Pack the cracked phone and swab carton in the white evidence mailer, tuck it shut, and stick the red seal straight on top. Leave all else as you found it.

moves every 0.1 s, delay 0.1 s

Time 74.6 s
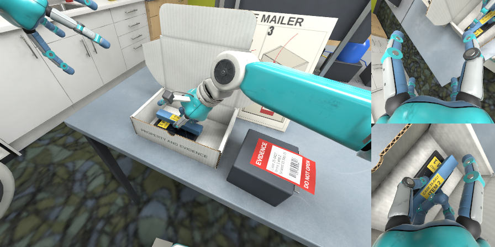C546 R496578329449582525544500590019t500480624i572500623m500512623r518500579e566523258 L445526338533574558587500451126t500573623i573500623m500427623r427500623e434542262 E514546

R500505499
hold
Rt500503498m500499500r499500499
Rt500504497
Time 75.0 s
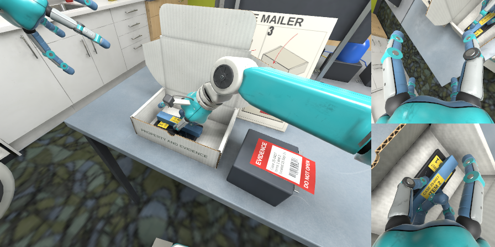C546 R496579329449582525544500590019t500480624i572500623m500512623r518500579e565523258 L445526338533574559587500451126t500573623i573500623m500427623r427500623e434542262 E514546

Rt500492499m500509500
Rt500479500m500509499
R500499500t500478500m500509499r500500502
Rt500476499m500510500
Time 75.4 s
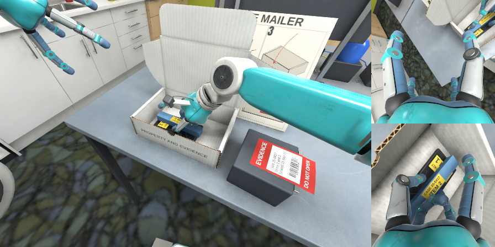C546 R496580329449582525544500590039t500468623i572500623m500520623r517500578e565523258 L445526338533574558587500451126t500573623i573500623m500427623r427500623e434542262 E514546

Rt500489500m500513501r501500504
Rt500497500m500514501
Rt500503501m500515500r500500502
Rr499500499
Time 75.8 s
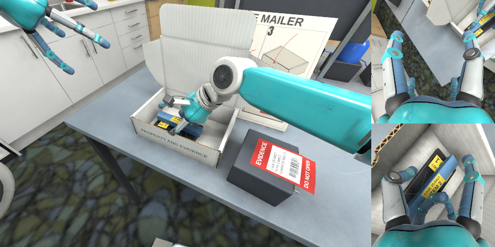C546 R496580329449583525544500590067t500453623i572500623m500533624r518500582e565523258 L445526338533574558587500451126t500573623i573500623m500427623r427500623e434542262 E514546

Rr498500497
Rr498500495
Rr498500495
hold
